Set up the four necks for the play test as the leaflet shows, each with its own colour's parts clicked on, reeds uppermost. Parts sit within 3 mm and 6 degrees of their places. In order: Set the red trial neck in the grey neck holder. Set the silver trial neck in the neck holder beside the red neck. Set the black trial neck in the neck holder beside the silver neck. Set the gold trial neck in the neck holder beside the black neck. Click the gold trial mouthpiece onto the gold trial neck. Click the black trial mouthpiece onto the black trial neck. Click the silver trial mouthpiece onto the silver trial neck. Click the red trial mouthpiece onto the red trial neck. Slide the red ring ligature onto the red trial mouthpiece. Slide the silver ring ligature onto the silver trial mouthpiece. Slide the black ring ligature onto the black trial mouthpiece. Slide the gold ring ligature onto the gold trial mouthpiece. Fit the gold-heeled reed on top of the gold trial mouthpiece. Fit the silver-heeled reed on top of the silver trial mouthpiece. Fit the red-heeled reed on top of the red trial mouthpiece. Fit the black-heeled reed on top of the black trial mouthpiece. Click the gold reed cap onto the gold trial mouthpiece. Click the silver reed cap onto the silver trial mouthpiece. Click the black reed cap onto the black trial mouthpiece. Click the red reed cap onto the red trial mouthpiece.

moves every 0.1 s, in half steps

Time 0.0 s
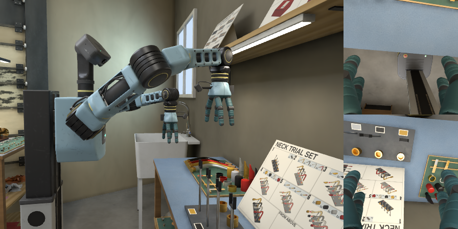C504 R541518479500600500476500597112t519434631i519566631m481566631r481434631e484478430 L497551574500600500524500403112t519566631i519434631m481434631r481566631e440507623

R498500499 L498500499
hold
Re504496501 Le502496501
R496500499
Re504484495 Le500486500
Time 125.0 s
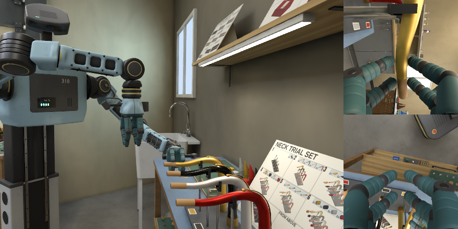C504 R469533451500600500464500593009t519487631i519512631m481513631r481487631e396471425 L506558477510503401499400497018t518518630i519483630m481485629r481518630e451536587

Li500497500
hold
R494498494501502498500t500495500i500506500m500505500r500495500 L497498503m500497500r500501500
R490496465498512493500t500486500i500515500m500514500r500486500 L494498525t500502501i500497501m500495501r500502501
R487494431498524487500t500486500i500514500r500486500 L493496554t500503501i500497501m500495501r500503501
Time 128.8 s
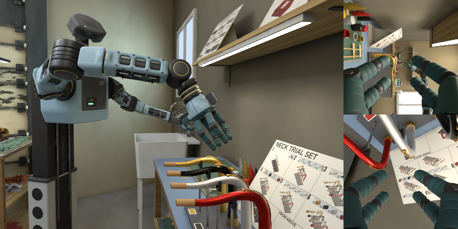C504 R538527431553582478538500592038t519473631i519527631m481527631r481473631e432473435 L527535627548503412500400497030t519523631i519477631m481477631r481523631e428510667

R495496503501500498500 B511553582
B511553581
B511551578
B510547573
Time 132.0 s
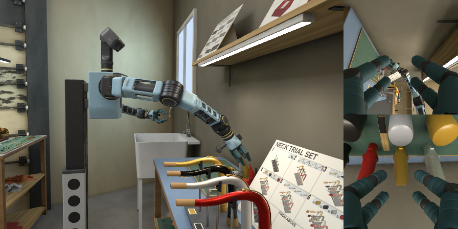C504 R589575566557582507488500599038t519473631i519527631m481527631r481473631e498495526 L486536729584503445502400498030t519523631i519477631m481477631r481523631e380510717

hold
R501502498
R509514499500504500500
R518526502
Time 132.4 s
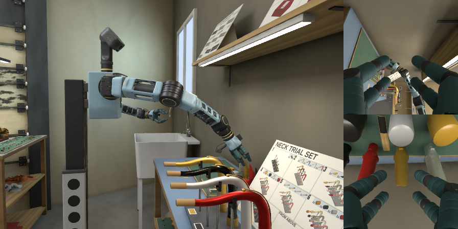C504 R589575565558582507488500599038t519473631i519527631m481527631r481473631e498496527 L486535729584503445502400498030t519523631i519477631m481477631r481523631e380510717

R527538502500506500500
R530540503
R527538502
R519532500t500506500i500494500m500495500r500505500
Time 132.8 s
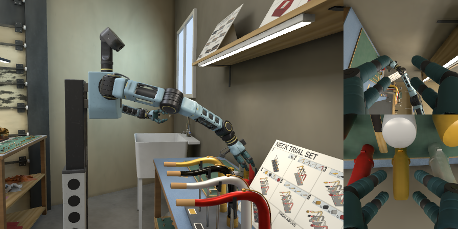C504 R594582566557582506491500600038t519473631i519527631m481527631r481473631e498504537 L486536729584503445502400498030t519523631i519477631m481477631r481523631e380510717

R509520497
Rt500506500m500495500r500506500
Rt500504499i500494499m500494499r500506499
Rt500513495i500480493m500480493r500520493
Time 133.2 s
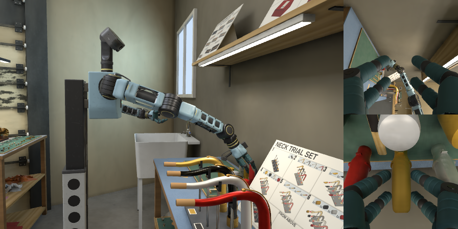C504 R596585566557582505491500600026t519479631i519521631m481521631r481479631e497508542 L486536729584503445502400498030t519523631i519477631m481477631r481523631e380510717

Rt500504499i500494499m500495499r500506499
Rt500516494i500477490m500479491r500521491
R496498499t500527486i500461475m500470480r500530480
R496494499t500534479i500453463m500463469r500537469 L500500494499502502500t500502500i500498500m500498500r500502500
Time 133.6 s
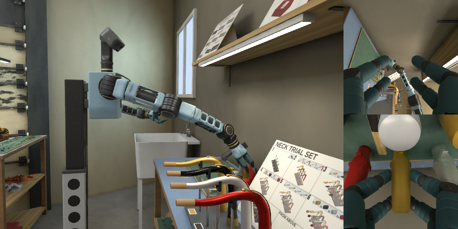C504 R596585566558582505491500600019t519483630i519518631m481505626r481495626e497509542 L486536729583503445502400498030t519523631i519477631m481477631r481523631e380510717

R496478499t500532481m500469474r500531474 L512518476495506509500
R497454497t500533481i500452462m500468473r500532473 L527540456491514520500
R497420497t500532481 L543560432488520532500
R495392496 L557568415488526538500
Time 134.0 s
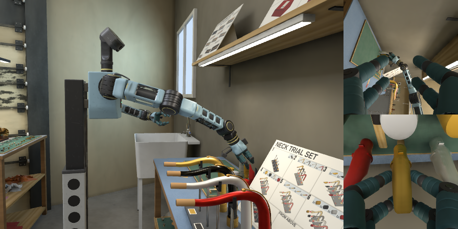C504 R596578566558581505491500600018t519484629i519518631m481505625r481495625e498503538 L490541723579508439511401502033t519525631i519475631m481475631r481525631e385510719

R494372500504500499500 L567564402492530544500
R488368505512500502500 L576556394497534543500
R473392519533496509500 L584544390505536544500
R460422533556494514500 L589534386513536544500
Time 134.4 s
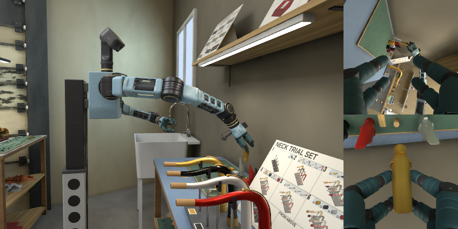C504 R594558568557581511491493599018t519484629i519518631m481505625r481495625e499490526 L502553706562522425536407502034t519525631i519475631m481475631r481525631e401518718

R447454546578492519500 L596520386526534544500
R439470554590492521500 L599506387536532543500
R433480558596496522500 L601492396548528541500
R432482560598504523500 L603478407559522538500
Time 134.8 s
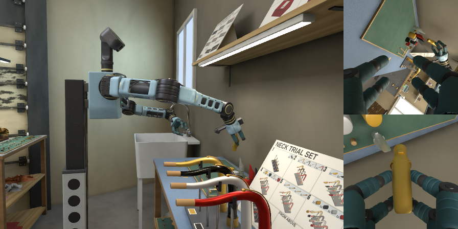C504 R585552578546573551491447584018t519484629i519518631m481505625r481495625e494494513 L519556687537549421556421477034t519525631i519475631m481475631r481525631e424518713

R431484564598512527500 L603460422572512530500
R429484565595516531500 L602444438583504523500
R425484568592522534500 L596426457589494512500
R422484572589528537500 L589416472589486504500
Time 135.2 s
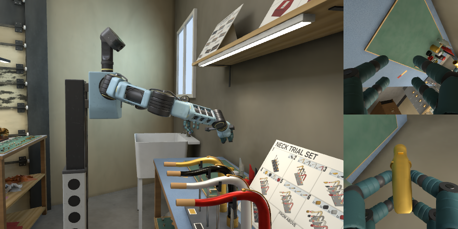C504 R573549590542543580510410543018t519484629i519518631m481505625r481495625e487507505 L537550676522584450565449444034t519525631i519475631m481475631r481525631e447506704

R422484574585534542500 L576416485581482497500
R419484577581538549500 L561426492568482492500
R418484579573542555500 L537448497544488493500
R415484582566544561500 L517474499
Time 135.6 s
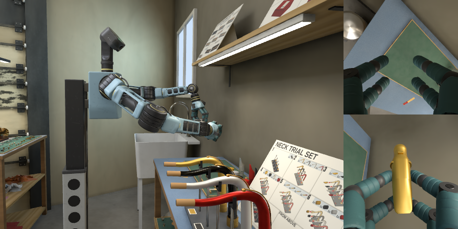C504 R560545603553516584539408493018t519484629i519518631m481505625r481495625e479520503 L549537674526596491571474434034t519525631i519475631m481475631r481525631e458494694

R413482588558546567500 L502492501
R412480589551546571500
R412478591540544578500
R409476593530540583500
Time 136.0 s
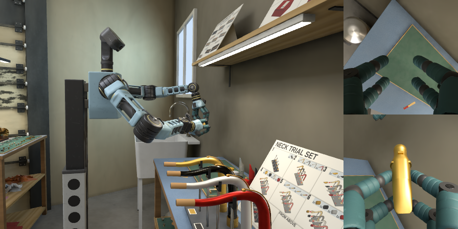C504 R546542618568517571564440453018t519484629i519518631m481505625r481495625e475531510 L549536675527596494571476434034t519525631i519475631m481475631r481525631e459493693

R407476594520534588500t500532482i500452461
R407476594510528592500
R410476589501520589500e542500625
R420478579495512580500e539488620
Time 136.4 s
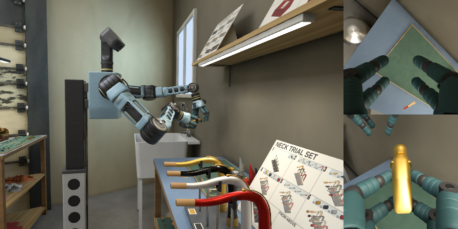C504 R531539634564547561575483436018t519484629i519518631m481505625r481495625e480535528 L549536675527596494571476434034t519525631i519475631m481475631r481525631e459493693

R443484553495506555500e528486583
hold
hold
hold
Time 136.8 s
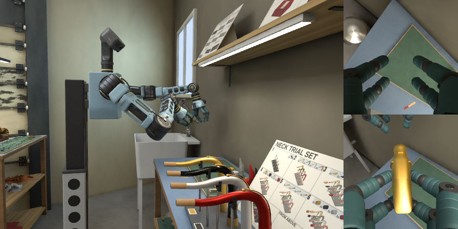C504 R523537641552562559575500434018t519484629i519518631m481505625r481495625e484533539 L549537675527596493571475434034t519525631i519475631m481475631r481525631e459493693

hold
hold
hold
R497498501 L496500501
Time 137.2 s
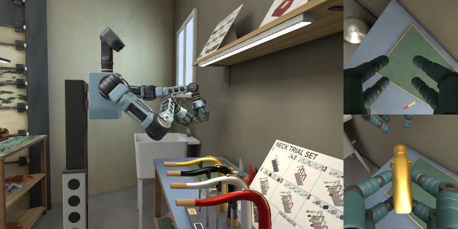C504 R523537641552562559575500434018t519484629i519518631m481505625r481495625e484533539 L549536675527596493571475434034t519525631i519475631m481475631r481525631e459493693

R497498501 L496500501
hold
hold
L496498499
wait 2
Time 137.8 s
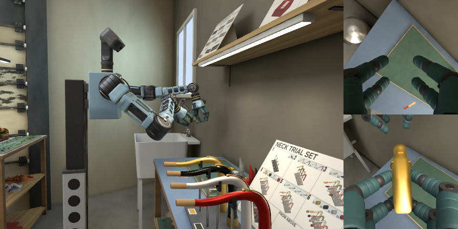C504 R523537642552562559575500434018t519484629i519518631m481505625r481495625e484533539 L549537675527596493571475434034t519525631i519475631m481475631r481525631e459493694

Ri500452460 B499498497
B495492490
B490483478
B485473466
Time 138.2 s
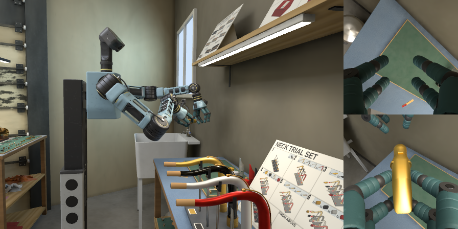C504 R524538633555562556572499431018t519484629i519518631m481505625r481495625e481533533 L551537665527596492568475431034t519525631i519475631m481475631r481525631e461493688

R497496484 B480465455
B475458446
B470453438
B467448431
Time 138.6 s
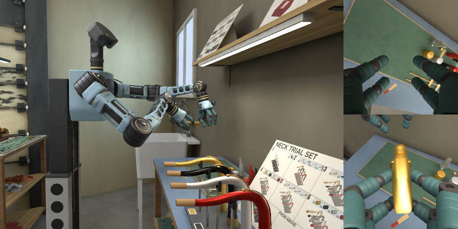C504 R523538595562562548562500421018t519484629i519518631m481505625r481495625e465533502 L554537624525596489558476422034t519525631i519475631m481475631r481525631e468493659

B465444426
Rt500531483 B463442423
B462441422
B463442423
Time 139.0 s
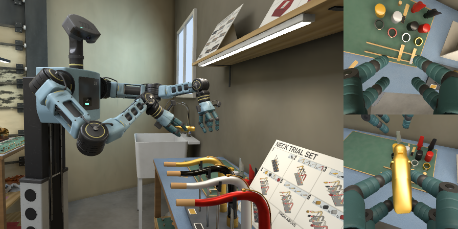C504 R507538534572562531540500408018t519484629i519518631m481505625r481495625e433533463 L545537554522596483536476410034t519525631i519475631m481475631r481525631e471493615

B464444425
B466447430
B469451436
B474457444
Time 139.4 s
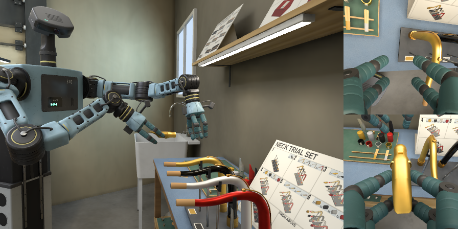C504 R484537489577562516521500402018t519484629i519518631m481505625r481495625e396533434 L524536501518596479517476405034t519525631i519475631m481475631r481525631e465493574

B478464453
B484472463
B489481474
Ri501452459 B494490486
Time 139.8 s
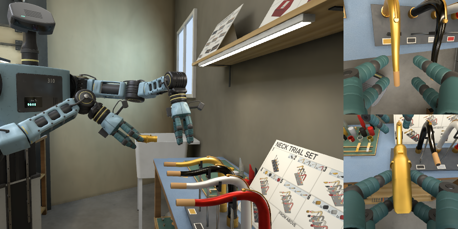C504 R469537469578562509511500401018t519484629i519518631m481505625r481495625e373533422 L511536477516596477508476403034t519525631i519475631m481475631r481525631e458493553

hold
hold
hold
hold
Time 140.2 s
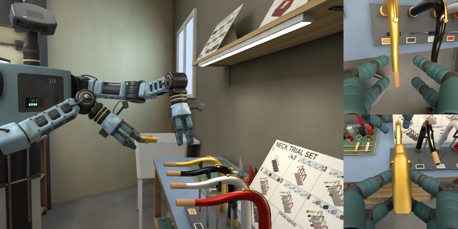C504 R470538470578562508511500401018t519484629i519518630m481505625r481495625e371533421 L512537478515596477508475403034t519525631i519475631m481475631r481525631e457493552

hold
hold
hold
hold
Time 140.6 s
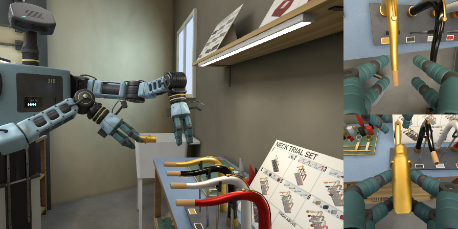C504 R469537470578562508511500401018t519484629i519518630m481505625r481495625e371533421 L511537477516596477508476403034t519525631i519475631m481475631r481525631e457493552

hold
R501524503 L501530504t500497499i500505499m500504499r500496499
R505550504499500497500 L503562505t500489497i500516495m500515496r500485496
R508580507497500497500 L505584504500498500500t500495499i500507498m500506499r500494499
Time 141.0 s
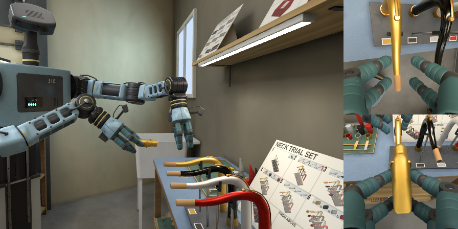C504 R471543470578562508511499401018t519484629i519518630m481505625r481495625e370534422 L512543478516596477508476403020t519519630i519483630m481482629r481518629e457495552

R512594508495500496500 L506586500t500501501i500498501m500499501r500502501
R512594508e486522517 L508574496
R510582507497500497500e489516515 L504556493
R504552506e495510509 L502532494m500497501
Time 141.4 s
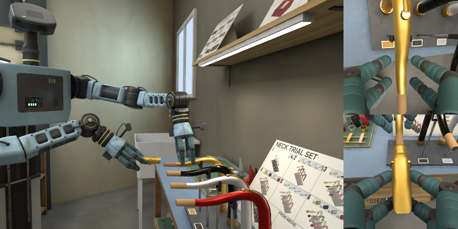C504 R473558471579561506510497401018t519484629i519518630m481505625r481495625e368538425 L513555477515596477509476403028t519522631i519478631m481478631r481522631e456500549

R499526502
Ri501452458 Li500499500
Lt500494500i500506500m500505500r500495500
hold
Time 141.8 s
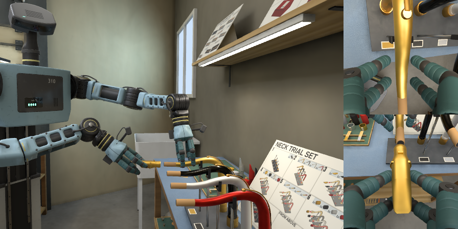C504 R473560472580560506511497401018t519483629i519518630m481505625r481495625e367539425 L514556477516596477509475403024t519520631i519479631m481479631r481521631e455501549

Lt500494500m500505500
Lt500494500i500506500m500505500r500495500
Lt500494500i500506500m500505500r500495500
Lt500499500i500501500m500505500
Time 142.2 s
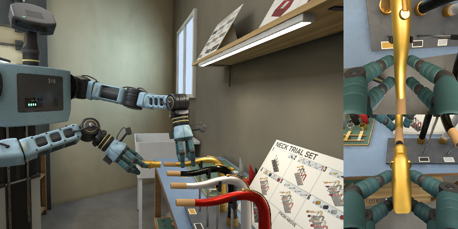C504 R473560472580560506511497401018t519483629i519518630m481505625r481495625e367539425 L514556477516596477509475403015t519515632i519484632m481484631r481516631e455501549

Lm500501500r500495500
Lt500496499i500504499m500502500r500499500
Lt500482493i500524489m500522490r500480491
Lt500471484i500541473m500539474r500463476
Lt500464475i500549458m500548459r500455461
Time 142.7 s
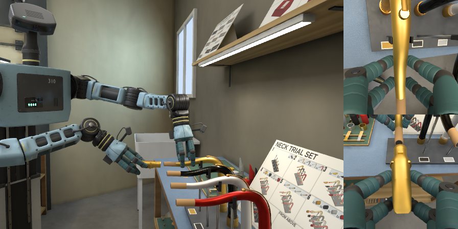C504 R473560471579560506511497401018t519483629i519518630m481505625r481495625e367539425 L514557477516596477508475403011t519513631i519486631m481486631r481512630e455501549

L496496501r500456462
Lm500545461
L496494501500500500500t499475482i500538466m500537467r500465469
R496498501t499531484i501452458 L496498501r500465469
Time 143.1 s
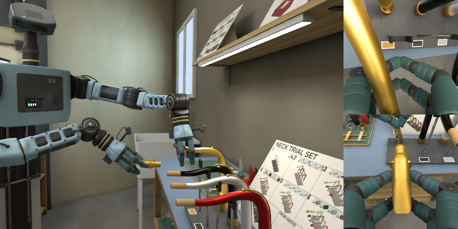C504 R473560472580560506511497401018t519483629i519518630m481505625r481495625e367539425 L514556477516596477509476403000t519504627i519495628m481495628r481504627e456501549

Ri501452458 Lt500504504i500497503m500498503r500504504
Ri501452458 Li500493503r500509504
Rt500532483i501453458 Lt500502504r500508504
Ri501453459 Lt500498501m500502501
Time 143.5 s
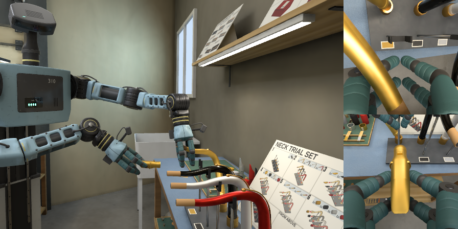C504 R473560472580560506511497401018t518482630i519517630m481505625r481495625e367539425 L514556477515596477509476403002t519507631i519490630m481493630r481511630e455501548

Li500501500m500503500r500500501
Lt500487492i500522488m500521488r500478488
Lt500476483i500539472m500536471r500461472
Lt500471476i500544460m500540459r500456459
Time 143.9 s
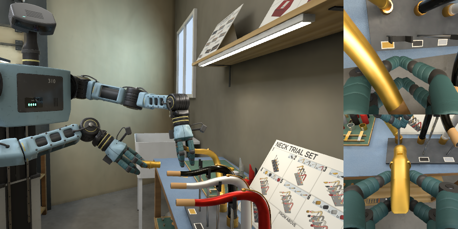C504 R473560472580560506511497401018t518482630i519517630m481505625r481495625e367539425 L514556477515596477509476403000t519503628i519493629m481498629r481507629e455501548

Lt500477483i500537470m500534469r500463470
R497500503501498498500 Lt500483488i500530478m500528478r500470478
R495500509502494492500 Lt500489492i500522485m500520485r500478485
R491502514504490487500 Lt500495497i500514492m500511492r500486492
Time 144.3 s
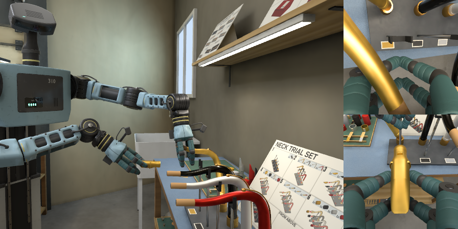C504 R473560472581558508512497401018t518482630i519517630m481505625r481495625e366539425 L514556477515596477509476403000t519504628i519494629m481498629r481508629e455501548

R488504519504486480500 Lt500501500i500504498m500502497r500496497
R487506521505484477500 Lt500504502i500497501m500496501r500503500
R488506525506482475500 Lt500504501i500497501
R488506524508480475500
